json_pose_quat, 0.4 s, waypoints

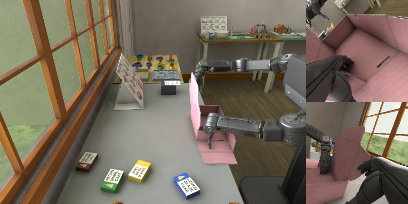R 577 -219 140, -4 62 -78, 66 61 45, 81, tips 13 -11 103, 17 90 104, 3 90 105, -10 90 102, -24 88 86. L 571 115 4, 2 0 -100, 1 100 0, 81, tips 13 22 96, 17 -101 96, 3 -105 95, -11 -100 96, -23 -93 82. Base. Camera 816 990 706, 3 -88 -48, -100 -3 -2
{"right": {"position": [0.577, -0.219, 0.140], "rotation": [0.133, -0.325, -0.886, -0.303], "gripper": 0.081, "thumb": [0.013, -0.011, 0.103], "index": [0.017, 0.090, 0.104], "middle": [0.003, 0.090, 0.105], "ring": [-0.010, 0.090, 0.102], "little": [-0.024, 0.088, 0.086]}, "left": {"position": [0.571, 0.115, 0.004], "rotation": [0.011, 0.007, 1.000, -0.001], "gripper": 0.081, "thumb": [0.013, 0.022, 0.096], "index": [0.017, -0.101, 0.096], "middle": [0.003, -0.105, 0.095], "ring": [-0.011, -0.100, 0.096], "little": [-0.023, -0.093, 0.082]}, "base": [0.000, 0.000, 0.000]}

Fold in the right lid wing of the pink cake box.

{"right": {"position": [0.660, -0.213, 0.144], "rotation": [0.338, -0.474, -0.708, -0.400], "thumb": [0.013, -0.010, 0.103], "index": [0.017, 0.089, 0.104]}, "left": {"position": [0.571, 0.116, -0.010], "rotation": [0.002, 0.008, 1.000, 0.003], "thumb": [0.013, 0.015, 0.099], "index": [0.018, -0.098, 0.099], "middle": [0.003, -0.102, 0.097], "ring": [-0.011, -0.097, 0.098], "little": [-0.023, -0.094, 0.081]}}
